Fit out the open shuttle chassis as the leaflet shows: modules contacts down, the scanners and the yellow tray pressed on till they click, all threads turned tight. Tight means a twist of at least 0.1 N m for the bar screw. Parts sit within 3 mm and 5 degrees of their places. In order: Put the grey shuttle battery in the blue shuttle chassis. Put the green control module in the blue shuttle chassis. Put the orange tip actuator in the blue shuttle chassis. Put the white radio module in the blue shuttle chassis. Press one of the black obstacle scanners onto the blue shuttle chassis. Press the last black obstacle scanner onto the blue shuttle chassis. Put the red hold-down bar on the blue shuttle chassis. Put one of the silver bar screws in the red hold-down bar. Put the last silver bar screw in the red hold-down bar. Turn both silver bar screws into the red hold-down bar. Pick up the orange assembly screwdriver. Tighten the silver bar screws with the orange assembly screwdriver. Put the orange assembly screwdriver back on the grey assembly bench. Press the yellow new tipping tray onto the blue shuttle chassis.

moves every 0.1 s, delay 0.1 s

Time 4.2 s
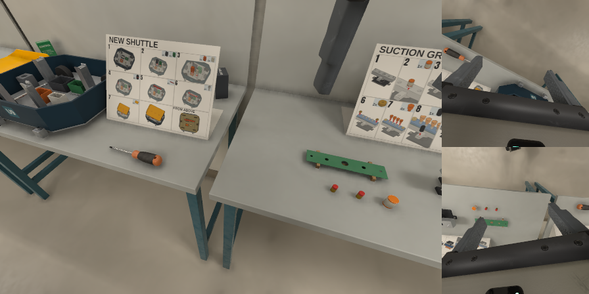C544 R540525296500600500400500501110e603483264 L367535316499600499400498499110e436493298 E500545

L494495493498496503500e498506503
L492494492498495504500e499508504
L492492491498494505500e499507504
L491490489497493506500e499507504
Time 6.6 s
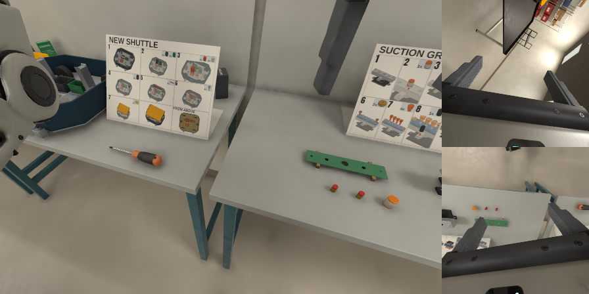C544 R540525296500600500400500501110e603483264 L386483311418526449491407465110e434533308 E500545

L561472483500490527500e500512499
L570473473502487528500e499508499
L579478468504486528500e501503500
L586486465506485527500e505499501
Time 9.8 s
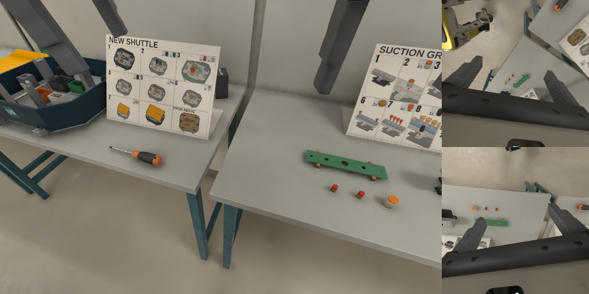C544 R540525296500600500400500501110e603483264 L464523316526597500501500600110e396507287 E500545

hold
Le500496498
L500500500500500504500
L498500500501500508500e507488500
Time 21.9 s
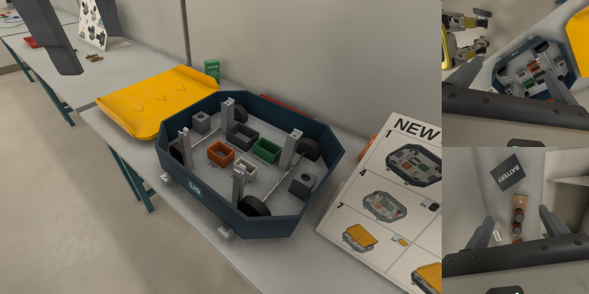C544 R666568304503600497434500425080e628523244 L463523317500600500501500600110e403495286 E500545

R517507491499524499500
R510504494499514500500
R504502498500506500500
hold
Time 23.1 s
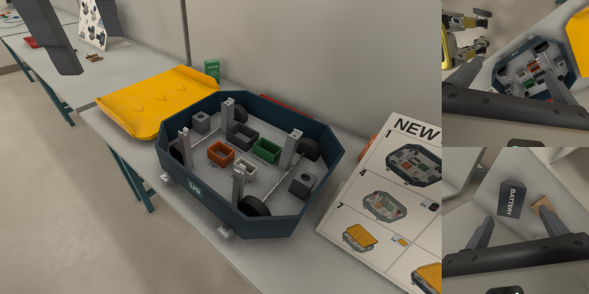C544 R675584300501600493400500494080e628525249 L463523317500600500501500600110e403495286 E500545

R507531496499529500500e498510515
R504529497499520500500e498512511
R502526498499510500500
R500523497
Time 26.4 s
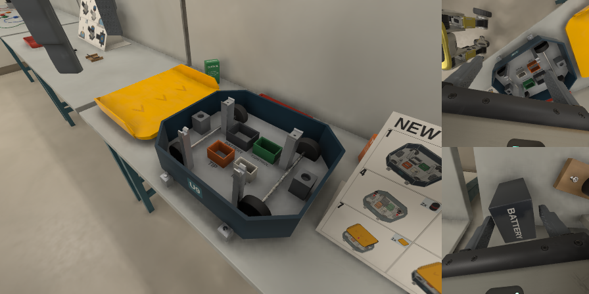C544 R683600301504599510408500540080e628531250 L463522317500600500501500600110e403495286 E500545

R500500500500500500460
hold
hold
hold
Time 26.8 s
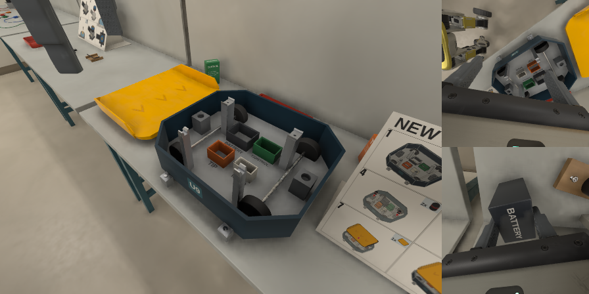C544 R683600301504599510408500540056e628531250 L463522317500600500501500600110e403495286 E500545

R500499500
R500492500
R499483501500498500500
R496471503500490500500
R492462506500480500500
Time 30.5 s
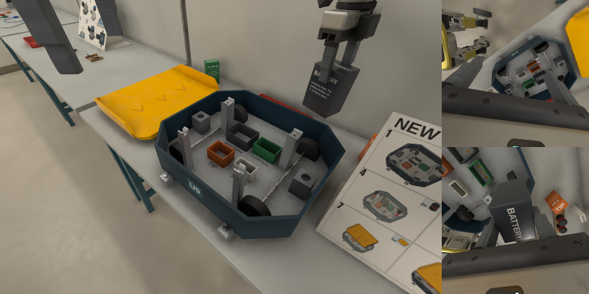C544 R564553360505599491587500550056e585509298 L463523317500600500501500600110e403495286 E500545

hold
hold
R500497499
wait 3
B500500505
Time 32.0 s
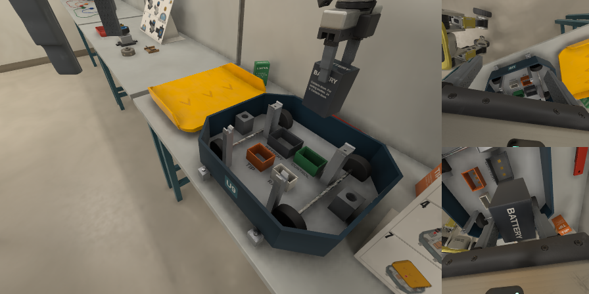C544 R564553360505599491587500549056e584509299 L462523316500600500501500600110e402495284 E500545

R501498499 B500500522
R502498499
R503498499 L501500500
L501500500
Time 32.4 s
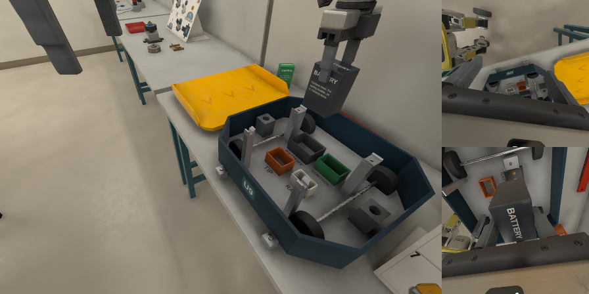C544 R564553360505599491587500549056e586509298 L463523316500600500501500600110e403495286 E500545

hold
hold
hold
hold
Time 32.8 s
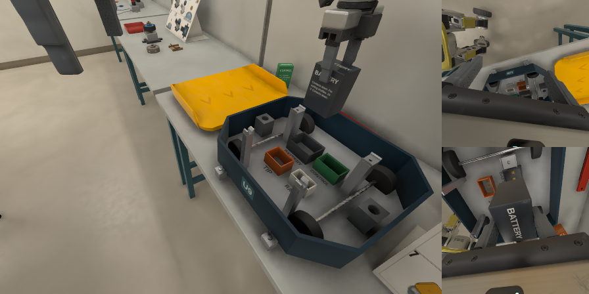C544 R564553360505599491587500549056e586509298 L463523317500600500501500600110e403495286 E500545

R500506499
R500516499
R501531499
R501542499
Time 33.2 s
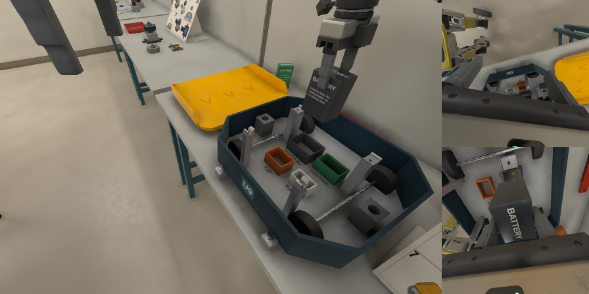C544 R565561360505599491587500549056e588513298 L463523317500600500501500600110e403495286 E500545

R501545499
R501540499
R500527499
R500515499
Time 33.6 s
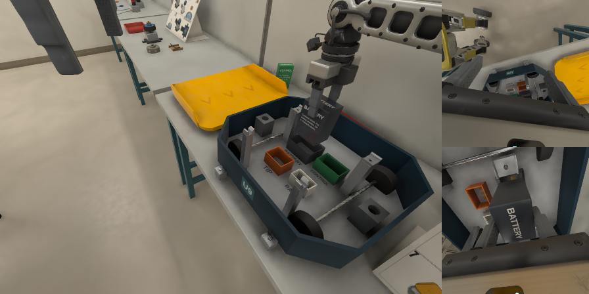C544 R565579359505599491587500549056e590521298 L463523316500600500501500600110e403495286 E500545

R499505500
R500501500
hold
hold
hold
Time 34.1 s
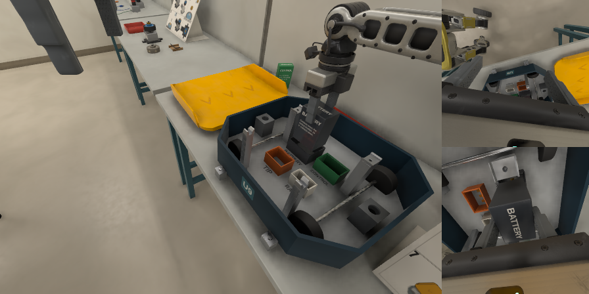C544 R565581359505599491587500549056e590522298 L463523316500600500501500600110e403495286 E500545

R499501501500501500500
R499504502
R499506501
R499506500
R499505500
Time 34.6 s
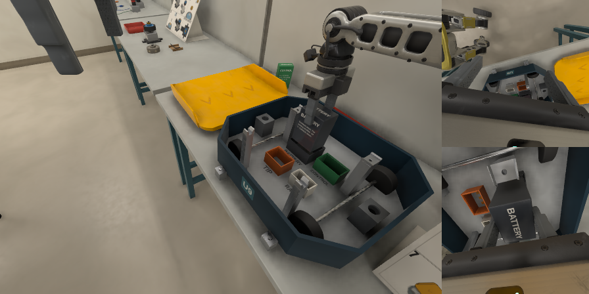C544 R565583360505599491587500549056e590523299 L463523316500600500501500600110e403495286 E500545

R500504500
R500502500
hold
hold
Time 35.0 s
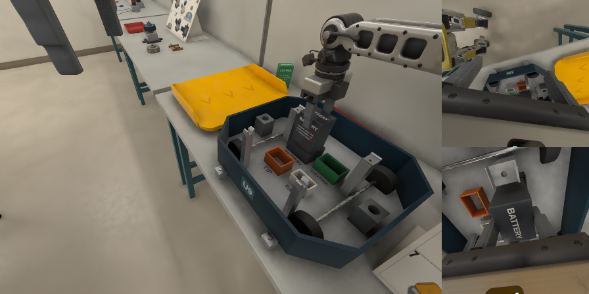C544 R565586360505599491587500549056e589524299 L463523316500600500501500600110e403495286 E500545

R500504500
R500510500
R500514500
R500514500
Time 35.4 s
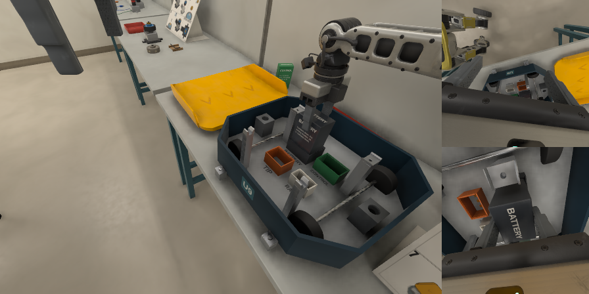C544 R565589360505599491587500549056e589526299 L463523316500600500501500600110e403495286 E500545

R499511500501500500500
R499509500501500500512
hold
hold
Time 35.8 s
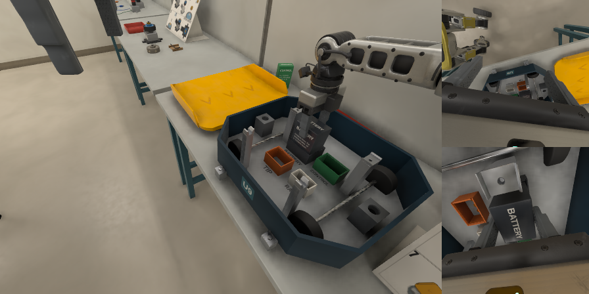C544 R565594360505600491587500549068e589528299 L463523317500600500501500600110e403495286 E500545

hold
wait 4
R501501500
hold
hold
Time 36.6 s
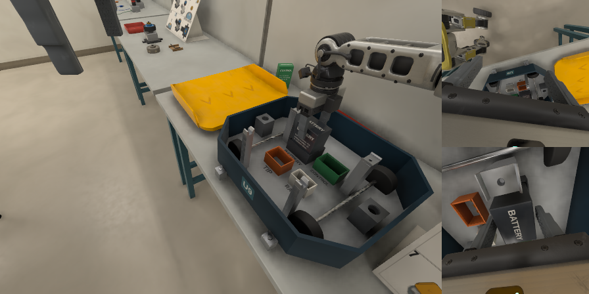C544 R565594360505599491587500549068e589528299 L463523317500600500501500600110e403495286 E500545

hold
R500492500
R500483500
R500474500500501500500
R503469499501505501500
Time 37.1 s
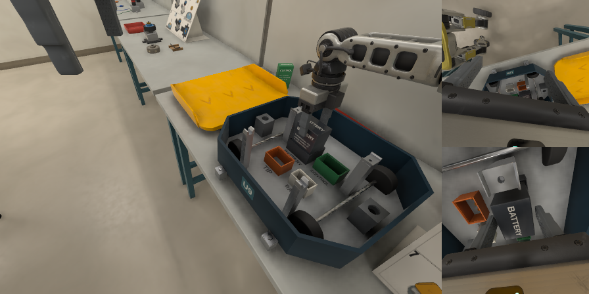C544 R565589360505599491588500548068e590525299 L463523317500600500501500600110e403495286 E500545

R510468496504517502500
R519471493507528503490
R523474492509533502500e530484477
R523476492509534501500
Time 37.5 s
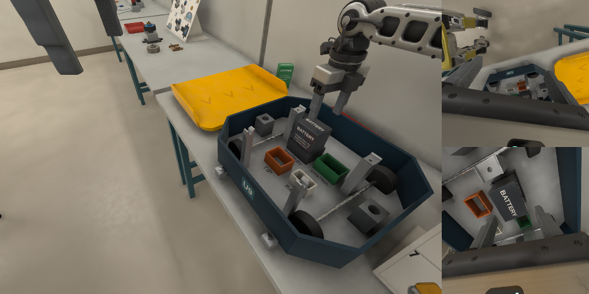C544 R571576358500600499598500520058e600519291 L463523317500600500501500600110e403495286 E500545

R522478492509533500500
R521480493508530499500
R516485495506522499500
R510491497503514499500
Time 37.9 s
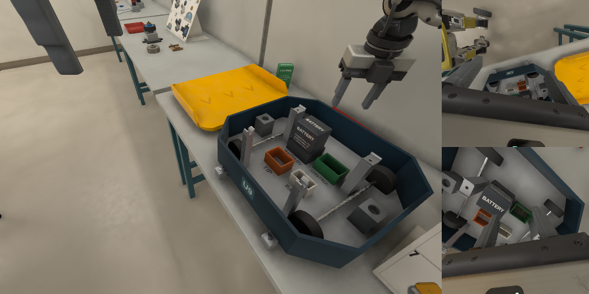C544 R580566355503599512596500473058e609515282 L463523317500600500501500600110e403495286 E500545

R504496498501506500500
hold
R500500500500500500500
hold
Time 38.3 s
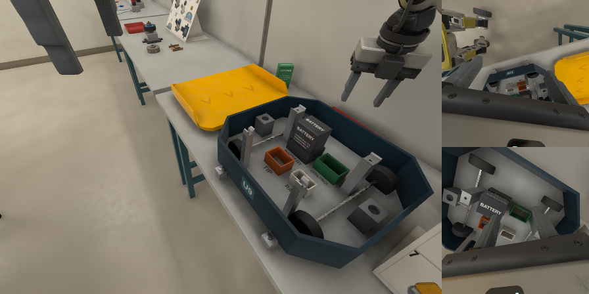C544 R582565354504599513594501465058e610515281 L463523317500600500501500600110e403495286 E500545

E498500
E481500
E452500
E420500
E401500
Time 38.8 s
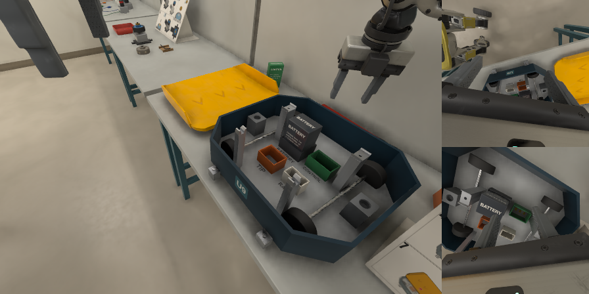C544 R567565363503599513597500476058e603515294 L453523312500600500489500599110e397495274 E493545

E401500
E422500
hold
hold
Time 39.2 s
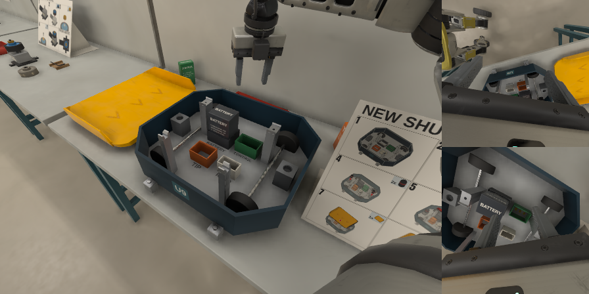C544 R511565379498599514599500515058e570515329 L425523287500600500452500587110e389495232 E470545

hold
hold
hold
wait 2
B500500502
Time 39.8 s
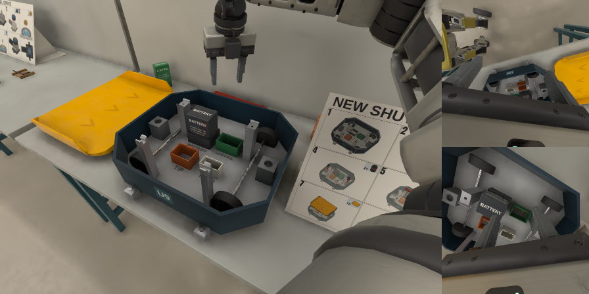C544 R504565379497599513598500519058e566515332 L423523284500600500448500585110e389495227 E468545

B500500511
B500500525
R498500500 B500500539
L499500499 B500500551
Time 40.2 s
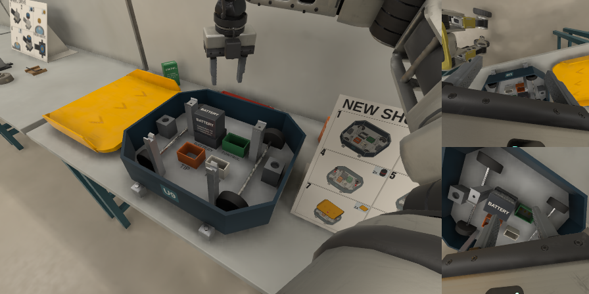C544 R504565379497599513598501519058e568515331 L423523284500600500448500585110e389495229 E468545

L499500499 B500500560
B500500566
R499500500 B500500570
B500500571
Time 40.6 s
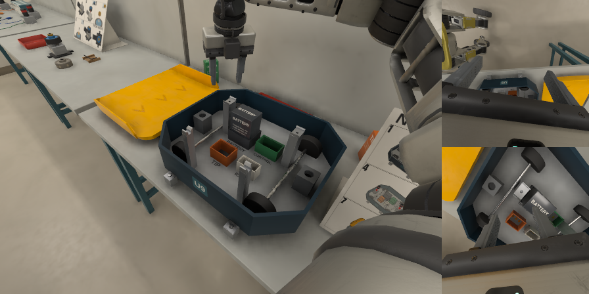C544 R504565379497599513598500519058e566515332 L423523284500600500448500585110e389495227 E468545

B500500568
B500500562
B500500553
R501500500 B500500542
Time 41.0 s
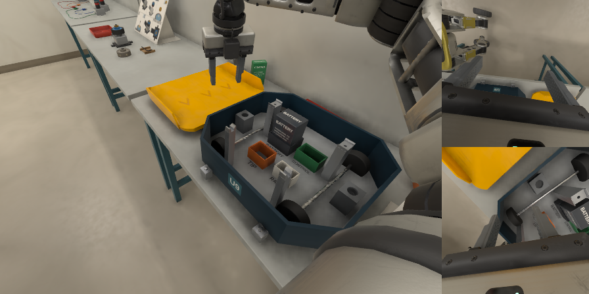C544 R504565379497599513598500519058e566515332 L423523284500600500448500585110e389495227 E468545

B500500529
R502500500 B500500515
R503500500 L501500501 B503500504
B509500499
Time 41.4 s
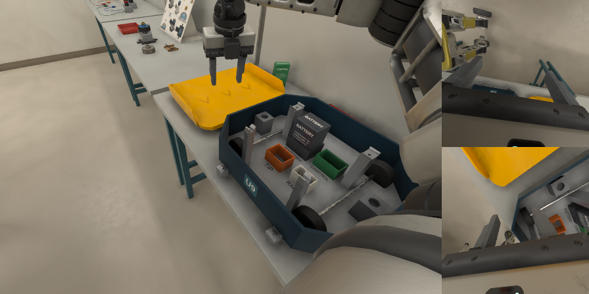C544 R505565379497599514598500519058e566515332 L423523284500600500448500585110e389495227 E468545

B519500499
B529500499
B538500500
B545500500
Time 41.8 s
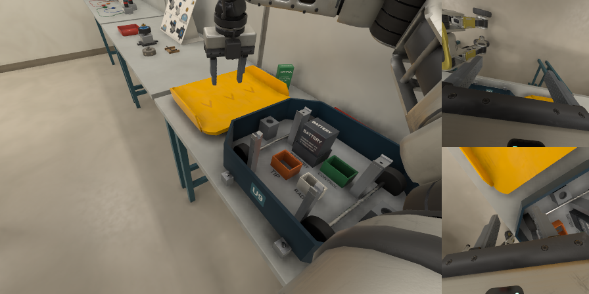C544 R505565379497599514598500519058e566515332 L423523284500600500448500585110e389495227 E468545

R499500501 B551500500
B557500499
B562500499
B565500499
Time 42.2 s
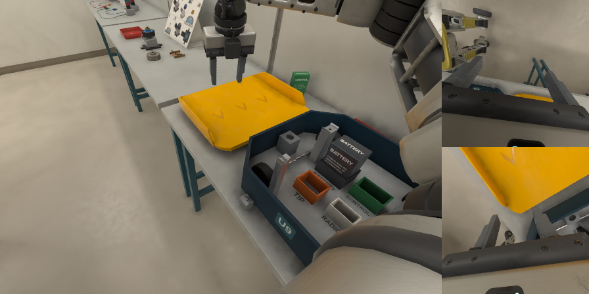C544 R504564379497599514598500519058e568515329 L423523284500600500448500585110e390495224 E468545

B567500500
B567500500
B567500499
B565500499
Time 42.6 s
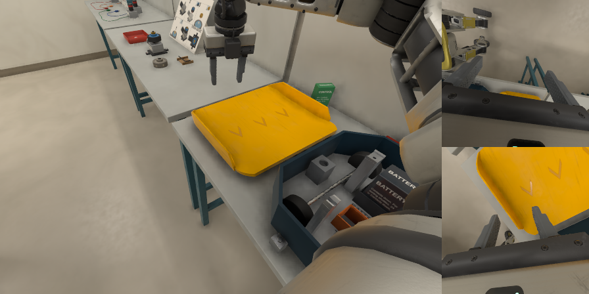C544 R504565379497599513598500519058e568515329 L423523284500600500448500585110e391495224 E468545

B561500499
B556500499
B551500500
B544500500
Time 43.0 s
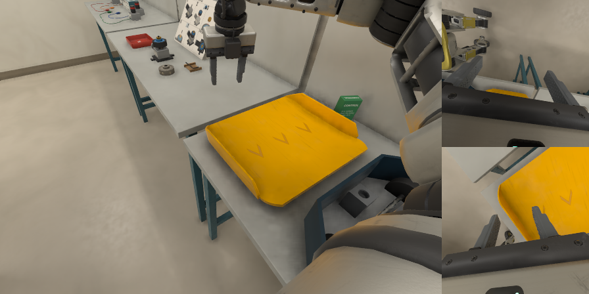C544 R504565379497599513598500519058e566515332 L423523284500600500448500585110e389495227 E468545

B536500500
B527500499
B519500499
B509500500
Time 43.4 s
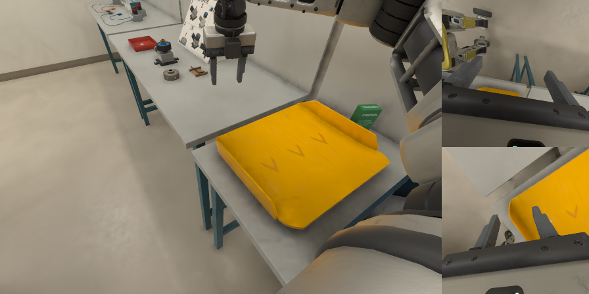C544 R504565379497599513598500519058e566515332 L423523284500600500448500585110e389495227 E468545

hold
hold
hold
hold
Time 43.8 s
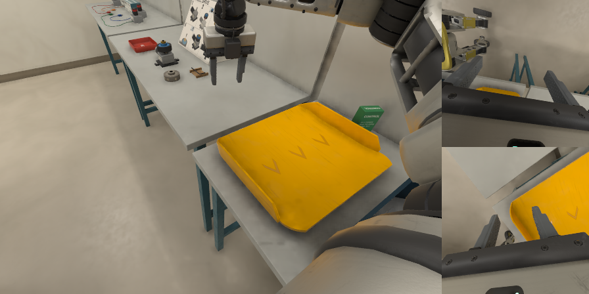C544 R504565379497599513598500519058e566515332 L423523284500600500448500585110e389495227 E468545

hold
hold
R501500500
R508500501500503500500
R517500502501507500500
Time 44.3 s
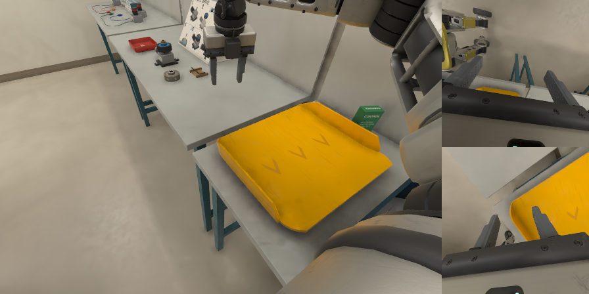C544 R505565379497599513598500519058e567515332 L423523284500600500448500585110e389495227 E468545

R531499502502512500500
R543499503503516500500
R550500504504519500500
R551501505504520500500
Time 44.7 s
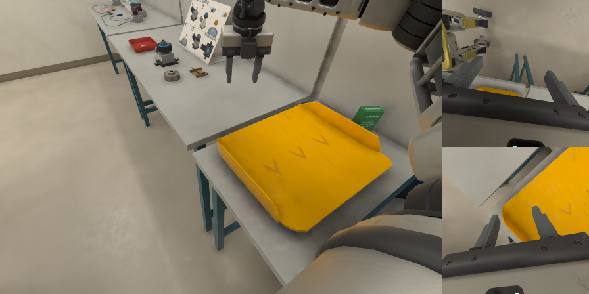C544 R520564381500598518600500498058e580517327 L423523284500600500448500585110e389495227 E468545

R551503505503520499500
R552504504503519499500
R552505504503519499500
R552507504503520499500
